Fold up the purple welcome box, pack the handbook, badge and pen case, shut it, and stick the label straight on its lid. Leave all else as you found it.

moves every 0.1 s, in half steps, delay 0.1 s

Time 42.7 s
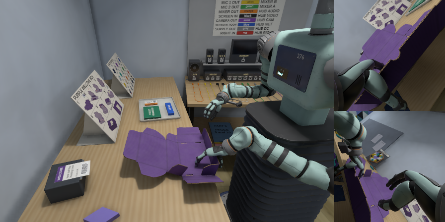C528 R549614444455580460440440447037t512514604i518564605m503564605e646603506 L541644396487599501599513492080t513510602i518411604m503409605e625610344

Lt500496501m501508502
Lt500496501m500509502
hold
Lt500499500
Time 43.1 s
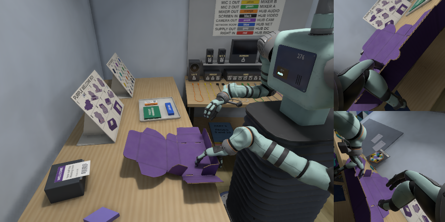C528 R549614444455580460440440447037t512514604i518564605m503564605e646603506 L541643395487599501599513492080t513506603i518411604m503409605e625610344

Lm501510502
hold
hold
hold
Lm500511501
hold
hold
hold
Lm501511502
hold
Lm501512502
hold
hold
hold
hold
Lm500513502
hold
hold
hold
hold
Lm501513502
hold
hold
hold
hold
Lm500514502
hold
hold
hold
hold
hold
hold
Lm501513502
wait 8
R512534500500502500500
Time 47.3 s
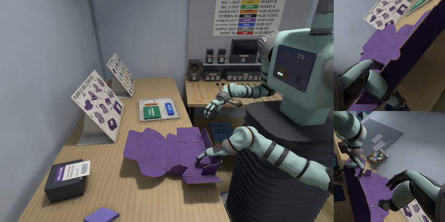C528 R549614444455580460440440447037t512514604i518564605m503564605e646603506 L541643395487599501599513492080t513505603i518411604m504410605e625610344

R521568499500504500500
R511570498
R491560497
R475542498502502496500
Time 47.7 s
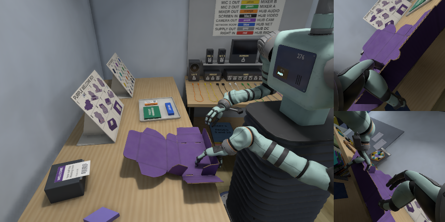C528 R551625444454580461439439448037t512514604i518564605m503564605e648601508 L541643395487599501599513492080t513505603i518411604m504410605e625610344

R467522497507502493500 Lm500513502
R463510498513492487500
R460506497517482482500e430516503
R455504493520474480500e406512516
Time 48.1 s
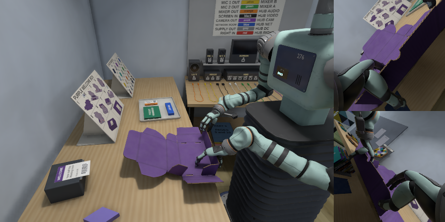C528 R544632444459584464437445444037t512514604i518564605m503564605e640605507 L541643395487599501599513492080t513505603i518411604m504411606e625610344

R455502486522468479500
R457502478523464480500
R461500470522462486500 Lt499504500
R469500463520458490500t500501500 Lt499505500
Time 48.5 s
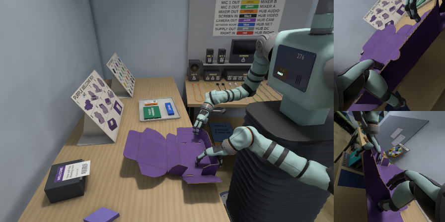C528 R536634441480594471446465424038t513513604i518564605m503564605e616605512 L541643396487599501599513492080t513505603i518411604m503411606e625610344

R479500457518454491500t500502501e387476492 Lm501511501
R488500453517454494500e402478478 Lt500502500
R498502449516456495500
R509502451514460496500
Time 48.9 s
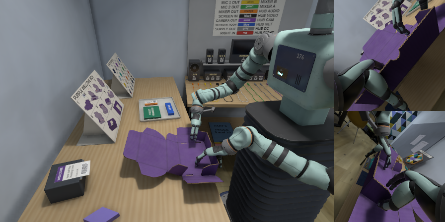C528 R531635431495598483477482404038t513514605i518564605m503564605e588599509 L541643395487599501599513492080t513511603i518411604m504412605e625610344

R515502454511466498500t500502500
R521502460507472500500 Lm500510502
R526502466506476501500
R527502473504482499500t500502499
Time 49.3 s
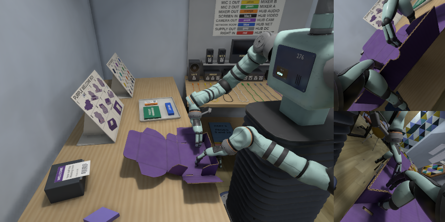C528 R534637423500599489499489401037t513514605i518564605m503564605e581598504 L541643395487599501599513492080t513511603i518411604m504411605e625610344

R525502479502488499500t500503499 Lm500510502
R520500487
R515500490500498500500 Lm500510501
R510500493 Lm500509501
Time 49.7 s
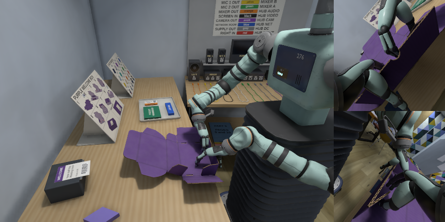C528 R539637419500600491509491401036t512515604i518564605m503564605e579598502 L541643395487599501599513492080t513511603i518411604m503411605e625610344

R503498501t501501500
R484494513500506500500t501500500
R465490527497516499500
R461488542493528500500t501499500 Lm500509502
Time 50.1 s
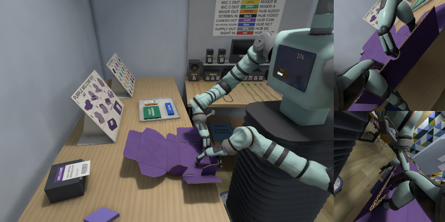C528 R538637419500600491507491401035t512516604i518564605m503564605e579598502 L541643395487599501599513492080t513511603i518411604m503411605e625610344

R465488552487536502500e541508533
R464484555478530503500t500499500e542510532
R457480552472518504500e532504527
R452482551468512506500
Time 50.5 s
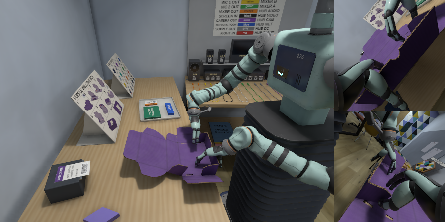C528 R530635429497598481485480403036t513515604i518564605m503564605e586598509 L541643395487599501599513492080t513511603i518411604m503411605e625610344

R452484551468512509500
R451488556468512509500
R447492558468510509500
R443500556468510509500
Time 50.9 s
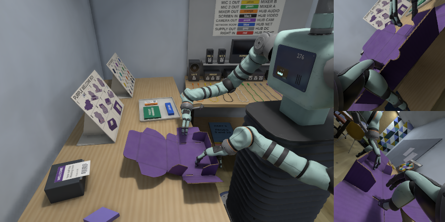C528 R517631442488589455478454414036t513515604i518564605m503564605e590599511 L541643396487599501599513492080t513511603i518411604m503411605e625610344

R438510548469510508500 Lm500508502
R431526526478508507500
R432538499487504506500
R457526471493502504500 Lm501508501
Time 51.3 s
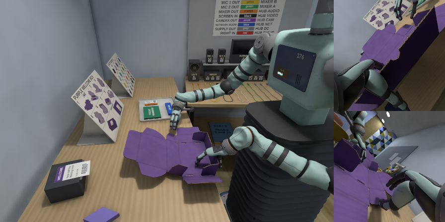C528 R502635450481577439477436427036t513515604i518564605m503564605e580598502 L541643396487599501599513492080t513511603i518411604m503411605e625610344

R488506453500500500500 Lt500499500
R510486460506492498500
R520472475509484499500
R526466481515480497500
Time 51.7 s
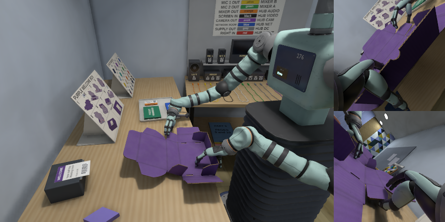C528 R499636443482576438478435427037t513514604i518564605m503564605e578598498 L541643395487599501599513492080t513510603i518411604m504411605e625610344

R528464477521476496500 Lt500501500
R528468470528476496500
R527474461536476496500
R526482452540476495500 Lm500507502
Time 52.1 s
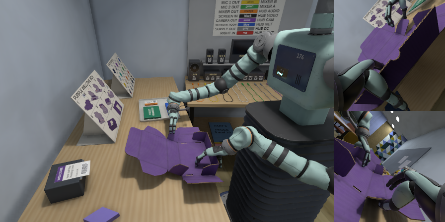C528 R505630438493586449490448415037t512514604i518564605m503564605e576595503 L541643396487599501599513492080t513511603i518411604m503411605e625610344

R522490450539476498500
R516496451529486500500t502501500
R509502451517496501500t502501501
R501508454510500501500t502502501
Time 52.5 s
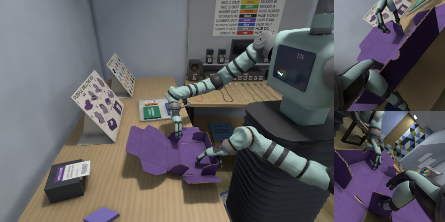C528 R510629429500596474503474404037t512514604i518564605m503564605e568589501 L541643395487599501599513492080t513511603i518411604m503411605e625610344

R498516456506500498500
R495520463504500499500
R491520472
R492518481
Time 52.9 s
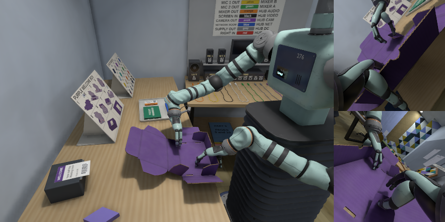C528 R509632420501598480504480402037t514514605i518564605m503564605e564589493 L541643395487599501599513492080t513511603i518411604m503410605e625610344

R494516487t500502499
R496508493t499501499 Lt499499500
R500498500
R509482513
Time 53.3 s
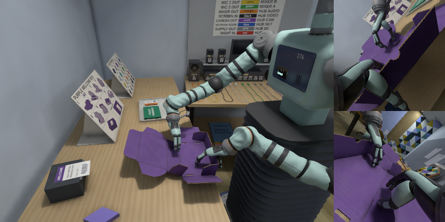C528 R508636417501598480504480402035t514516605i518564605m503564605e563589488 L541643395487599501599513492080t513510603i518411604m503410605e625610344

R514466529 Lt500500499
R512464545494500499500t499499500
R508470552490500499500 Lm500507502
R501480549490500499500 Lt501500500
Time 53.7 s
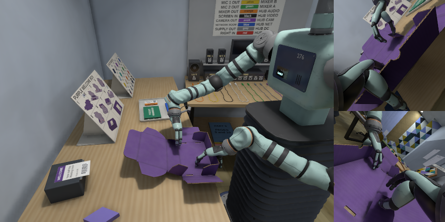C528 R510630424500597477503477403035t513516604i518564605m503564605e566589499 L541643395487599501599513492080t512509603i518411604m503410605e625610344

R497490540490500499500t500499500 Lt501499501
R498496523492500498500 Lt501497501
Lt500496501
Lt500496501
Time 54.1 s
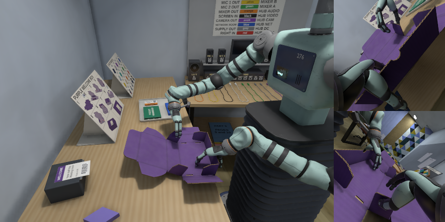C528 R510628431501596471503471404036t513515604i518564605m503564605e568589502 L541643396487599501599513492080t514508603i518411604m503410606e625610344

hold
Lt500498500
Lt500500499m500507501
R500500500
hold
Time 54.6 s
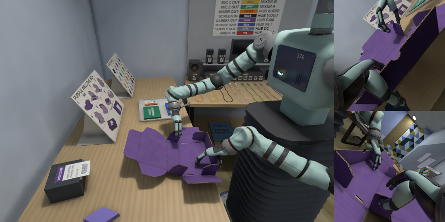C528 R510628431501596471503471404036t513515604i518564605m503564605e568589502 L541643395487599501599513492080t514505604i518411604m503411605e625610344

hold
Lm501506501
hold
Lt500500501
hold
Lm500506502
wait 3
Lt499500499
hold
hold
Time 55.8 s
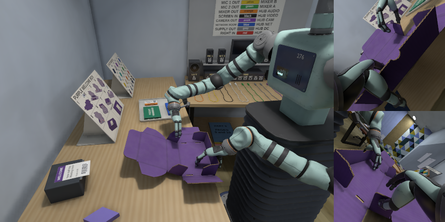C528 R510628431501596471503471404037t513515604i518564605m503564605e568589502 L541643395487599501599513492080t513505604i518411604m503410605e625610344

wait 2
Lt500500501
Lt501500501
hold
R502498499503500501500t500503500i500497500m500497500 Lt501499500
R500500500506500501500t500505500i500495500m500496500
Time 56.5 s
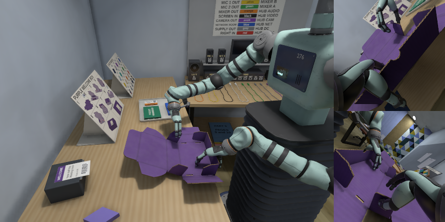C528 R510628431501596471503471404036t513515604i518564605m503564605e568589502 L541643395487599501599513492080t513506604i518411604m503410605e625610344

R501502502507500500500m500496500
R502504503509500499500t500504500i500495500m500496500
R502504503510500501500t500504500i500495500m500496500
R502504503511500502500t500504500i500495500m500496500
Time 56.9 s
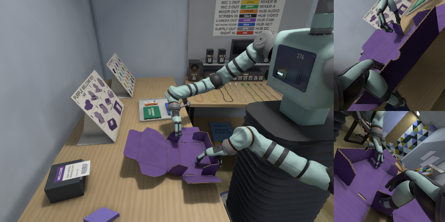C528 R510630432501597477503477403026t513519604i518558605m504559605e567589502 L541643395487599501599513492080t514505604i518411604m503410605e625610344

R502504503512500500500t500504500i500495500m500496500
R502504503512500500500t500504500i500495500m500496500
R504504502510500501500t500504500i500495500m500496500
R502504503510500501500t500504500i500495500m500496500
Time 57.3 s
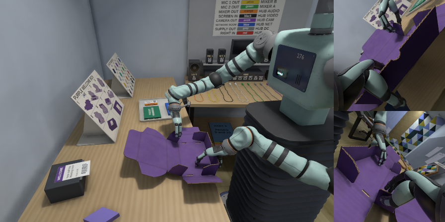C528 R510631433500599486503486401016t513524604i518551605m504554605e566587502 L541643395487599501599513492080t514505604i518411604m503410605e625610344

R502504503512500500500t500504500i500495500m500496500
R502504503512498500500t500504500i500495500m500496500
R501504502510498501500t500504500i500495500m500496500
R501502502506500501500t500505500i500495500m500496500
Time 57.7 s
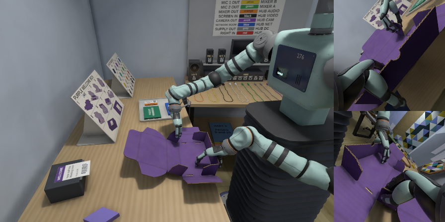C528 R510633434500600494504494400006t513529604i518546606m504549605e565586502 L541643395487599501599513492080t514505604i518411604m503410605e625610344

R504498499t500505500m500496500
R509498499501500504500t500505500m500495500
R516500499500500514500t500500499m500495500
R526504500497502533500t501509497i499492497m500499499
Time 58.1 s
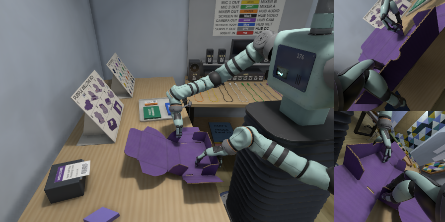C528 R512633434495600495504495400000t513531605i518544606m504544605e567587504 L541643395487599501599513492080t514505604i518411604m503410605e625610344

R532508501498502549500t503521491i498484493m500496497
R534512501498502556500t505533482i497478488m501493494
R533516500497502557500t506533481i497477487m501491495e596552516
R528518499497504554500e598550503
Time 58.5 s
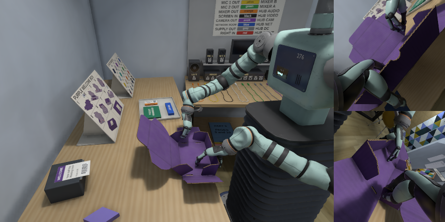C528 R516635434461592494504495400000t512533604i518542605m504543604e579594510 L541643396487599501599513492080t514505604i518411604m503410605e626610344

R523518499498502549500e588540495
R519518500504500543500t506531482e574532490
R516518499511502536500e560526485 Lt499500500
R511514498512502526500e541518485
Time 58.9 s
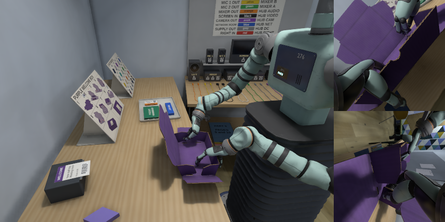C528 R520638434432573495504497400000t512533604i518542606m506543604e598603510 L541643395487599501599513492080t514505604i518411604m504410605e625610344

R506510498509500518500e526512488 L502504499
R504506499e514506493 L502494499499502496500
L502478496499504496500
L503454498t500501500m500503500
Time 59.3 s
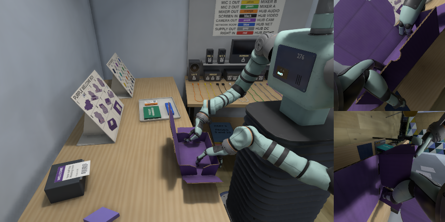C528 R521639434424565499504503400000t513533604i518542606m506543604e604606507 L541641395488599501599512490079t513505604i518411604m504415607e625610344

L504432499t500504500m500497499
L504412499t500505500m500495499e488504522
L506408501m500495499e483504528
L504442499
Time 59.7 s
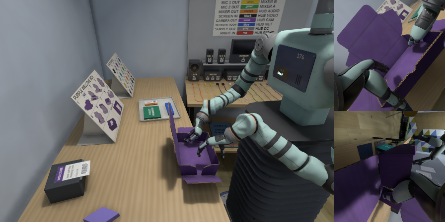C528 R521639434424565499504503400000t513533604i518542606m506543604e604606507 L542627395489599501599511490080t513510603i518411604m504412606e624611346

L502480499
hold
hold
hold
hold
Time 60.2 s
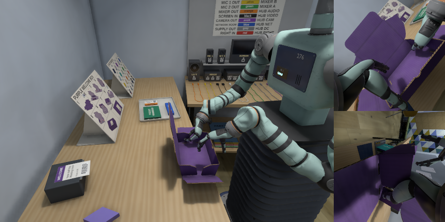C528 R521639434424565499504503400000t513533604i518542606m506543604e604606507 L542622395489599501599511490080t513510603i518411604m504410605e623611349

Rt507532482 L503496501
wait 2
L502494496502504499500m500501500
R503504501 L496478476506526498500t500495501i500506501m500506500
R503506501 L492462455511548498500t500489501i500511501m500512500
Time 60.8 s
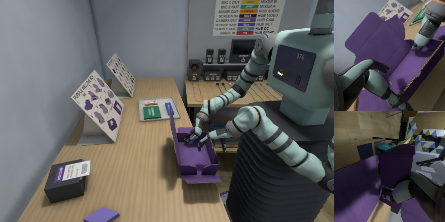C528 R521639434424565499504503400000t513533604i518542606m506543604e604606507 L542620393490599504598510482080t513509604i518412605m504412605e621610345

R502508499 L490454444515556497500t500488501i500512501m500512500
R500508500 L489450443517558496500t500487500i500511500m500512500
R501508502 L488448446517558496500t500489500i500511500m500512500
L487450444518556498500t500496500i500502500m500502500
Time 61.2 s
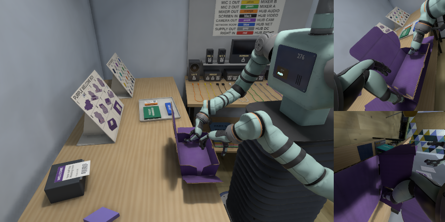C528 R521639434425566499504503400000t513533604i518542606m506543604e604606507 L540611382497598517582512444055t513495605i518427606m504427605e614599321

L491464432520552506500t501484499i500510499m500506499e501452435
L498482416524544518500t500496500i500503500m500503500e534478461
L507512405526524533500t500489499i500507499m500505499e578512495
L518540400528506544500t499504500i500499500m500501500e605538529
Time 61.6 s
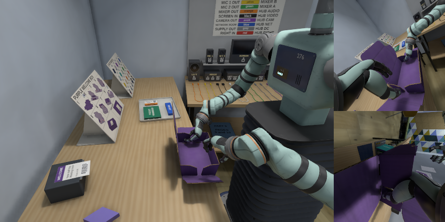C528 R521640434425566499504503400000t513533604i518542606m506543604e604605507 L539607367495595532560528425040t513486604i518434605m504432605e616593312

L523554396529496548500e600544551
L522560402528494544500t500505500e567536554
L509566430521502529500
L495570460513512516500
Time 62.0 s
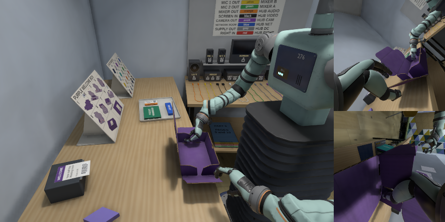C528 R521640434425566499504503400000t513533604i518542606m506543604e603606507 L542618347466579551545561435043t512489604i518433605m504432605e635601321

L490558495507514507500
L493542519504510502500
L498520518
L500504507
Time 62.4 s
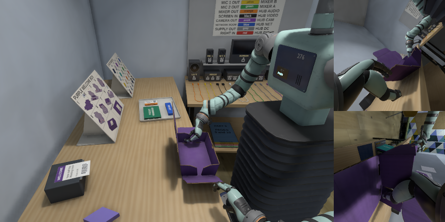C528 R521640434425566499504503400000t513533604i518542606m506543604e604606507 L540630346467574559536567436044t513489604i518433605m504432605e629603325

hold
hold
L500498526
L495496551503506501500
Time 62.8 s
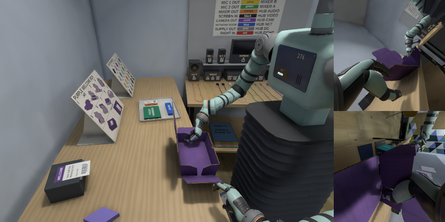C528 R521640434425566499504503400000t513533604i518542606m506542604e604605507 L540630349467574558536567435044t513489604i518433605m504432605e629604326

L468488564519530507500
L441478567532552513500
R499508503501500502500t507532481i497476486m498493496 L441470563528548510500
L454470558516534506500
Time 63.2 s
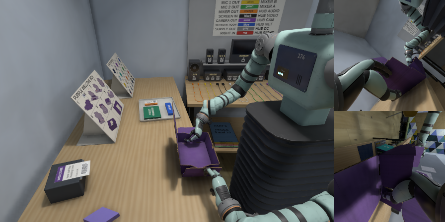C528 R521640434425566499504503400000t513533604i518542606m505542604e603605507 L532627362480562576516579440044t513489604i518433605m504432605e614602328

R499506503m499494497 L468476557507524503500
R499506503m501498499 L474482555501518502500m500500501
L478492550499512503500
L481502544499504506500
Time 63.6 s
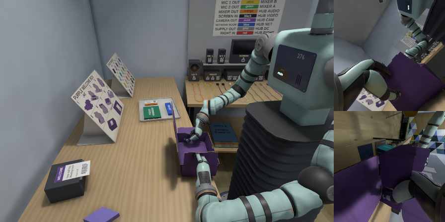C528 R521640434425566499504503400000t513533604i518542606m503543604e604606507 L526623374493557582503582443044t513489604i518433605m504432605e596598332

Rm500495498 L487508539499498506500i500499500
L492512536496494505500
L494510528483490506500m500500499
L494508520469488508500i499498500
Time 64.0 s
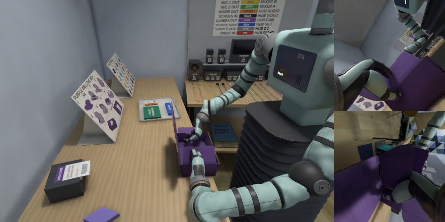C528 R521640434425566499504503400000t513534604i518543606m503543604e604606507 L523625382489559580501581441044t513489604i518433605m504432606e593598338

L498508516464484514500
L500510514463480520500
L500514512460480523500
L500516512460480526500i500502500
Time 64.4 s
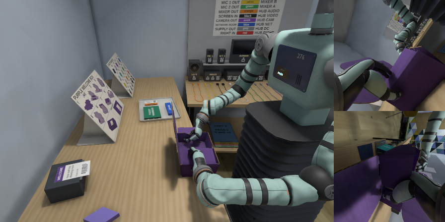C528 R521640434425566499504503400000t513534604i518543606m503543604e604606507 L521628384472576559501562421045t513489604i517430605m504432605e601603338

L500518512458482527500
L500516512461486525500i501503501
L500510507477492515500i501504501
L499504503492498505500
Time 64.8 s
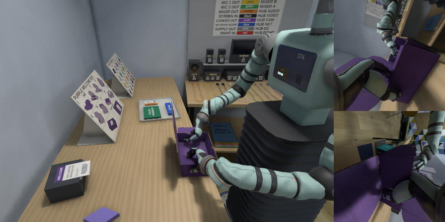C528 R521640434425566499504503400000t513534604i518543606m503543604e604606507 L521632386452581532502538407045t513489604i517431605m504432605e610607341

L500504500
Li501503500
hold
Rt506531482i497475485m501496498
